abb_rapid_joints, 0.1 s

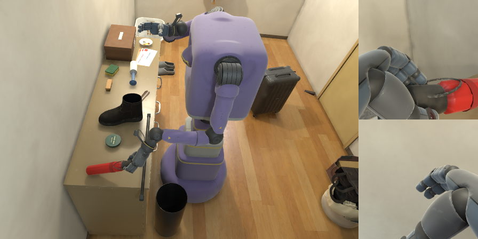R joints 57 16 -58 139 -7 -76 147, 396 41 1368, 33 93 14, 94 -34 0, 83, tips 17 -11 104, 26 92 107, 7 92 107. L joints 0 19 9 100 -16 -64 98, 461 487 913, 58 -4 -81, -7 -100 -1, 37, tips 18 -10 105, 26 -62 106, 7 -62 106. Torso joints 465. Camera 333 1124 1985, -8 -66 -75, -99 1 11
T_ROB_R: MoveAbsJ [57.1,15.6,-58.0,138.6,-7.0,-75.5,147.4], vmax, fine, tool0;
T_ROB_R: g_MoveTo 82.6;
T_ROB_R: Set_thumb [16.7,-10.8,104.2];
T_ROB_R: Set_index [26.3,91.7,106.6];
T_ROB_R: Set_middle [7.2,91.7,106.6];
T_ROB_L: MoveAbsJ [-0.5,19.3,8.9,100.3,-15.8,-64.3,98.1], vmax, fine, tool0;
T_ROB_L: g_MoveTo 36.6;
T_ROB_L: Set_thumb [17.9,-10.1,105.4];
T_ROB_L: Set_index [26.3,-62.3,106.5];
T_ROB_L: Set_middle [7.2,-62.4,106.5];
Set_torso [465.1];

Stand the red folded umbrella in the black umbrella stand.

T_ROB_L: MoveAbsJ [5.6,20.9,7.7,102.5,-13.4,-76.1,92.0], vmax, fine, tool0;
T_ROB_L: g_MoveTo 22.0;
T_ROB_L: Set_thumb [17.4,-23.2,103.7];
T_ROB_L: Set_index [26.3,-53.0,103.6];
T_ROB_L: Set_middle [7.2,-56.9,105.5];
